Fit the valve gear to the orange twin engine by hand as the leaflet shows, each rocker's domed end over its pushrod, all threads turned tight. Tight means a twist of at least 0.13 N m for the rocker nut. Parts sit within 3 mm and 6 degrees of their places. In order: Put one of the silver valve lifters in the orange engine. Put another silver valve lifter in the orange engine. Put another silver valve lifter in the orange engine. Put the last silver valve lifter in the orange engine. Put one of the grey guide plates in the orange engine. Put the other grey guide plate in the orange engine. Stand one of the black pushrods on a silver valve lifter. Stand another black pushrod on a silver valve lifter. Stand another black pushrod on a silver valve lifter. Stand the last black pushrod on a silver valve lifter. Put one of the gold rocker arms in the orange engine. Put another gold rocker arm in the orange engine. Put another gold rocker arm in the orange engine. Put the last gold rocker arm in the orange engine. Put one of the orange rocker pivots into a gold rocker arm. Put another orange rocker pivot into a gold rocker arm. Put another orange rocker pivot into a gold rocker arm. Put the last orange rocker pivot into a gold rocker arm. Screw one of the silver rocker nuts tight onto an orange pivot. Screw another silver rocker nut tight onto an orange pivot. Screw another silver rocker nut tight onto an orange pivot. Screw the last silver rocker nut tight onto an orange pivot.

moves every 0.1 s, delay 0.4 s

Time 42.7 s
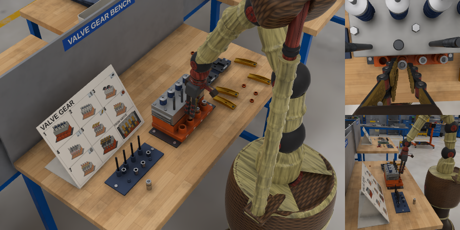C547 R511833573489599508558500581020e561679523

R500503499501499500500
R501504499
R501504500
R501504500
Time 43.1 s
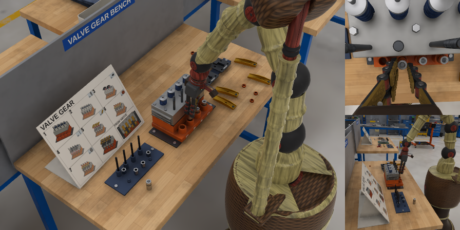C547 R511834573489599508558500581020e561679524

R501503500
R501503500
R501503500
R501504500
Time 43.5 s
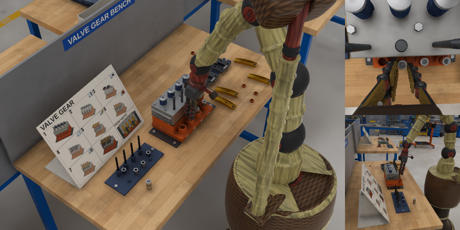C547 R511836573489599508557499582020e559680525

R501504500
R501504500
R501504500
R501504500
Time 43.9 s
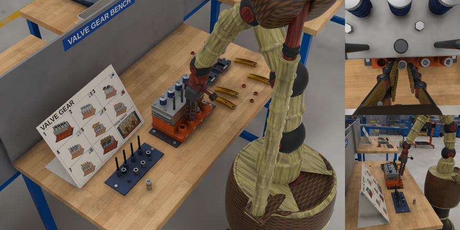C547 R511838573489599508557499582020e558681526

R501504500
R501503500
R501502500
R501501500
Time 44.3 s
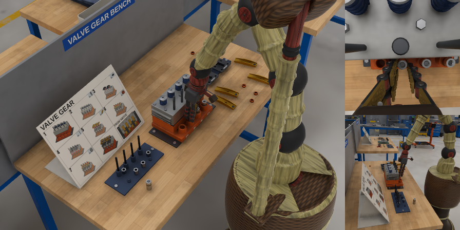C547 R511841573489599508557499582020e557682528

hold
hold
R501498500
hold
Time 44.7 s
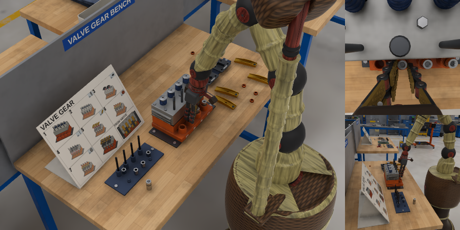C547 R511843573489599508557499582020e555683529

hold
hold
R501499500500500500513
hold
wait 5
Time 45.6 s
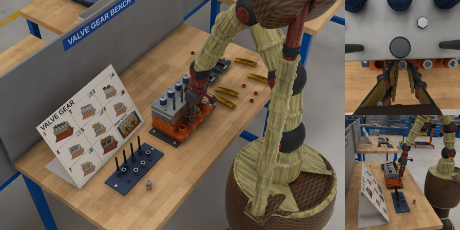C547 R511843573490599508557499582020e555683529

hold
hold
R501496499
R501493499
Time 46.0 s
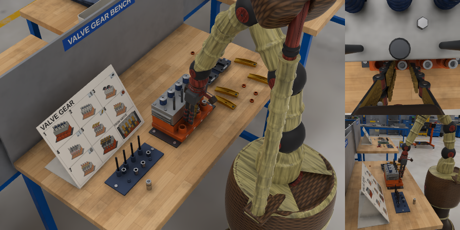C547 R511843573490599508557499582033e555683529

R500487498
R497484492
R490485479
R483490465
R477494455
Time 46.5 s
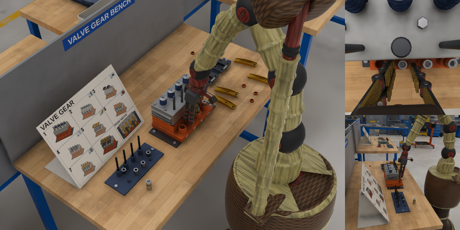C547 R511842573490599508557499582033e556683528

R474497450499500501500
R473498447
R473499447
R473500446
